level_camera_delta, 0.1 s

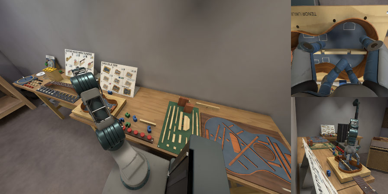R -432 601 597, 2 100 2, -41 -1 91, 79, tips 0 -68 158, 88 0 156, 0 31 157, 16 0 129. Base. Head -69 43. Camera 694, 0 68 73, 100 0 0

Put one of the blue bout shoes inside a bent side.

R500500500500500500501t500500500i518500492m500500500r508500487 B500500500 E500500
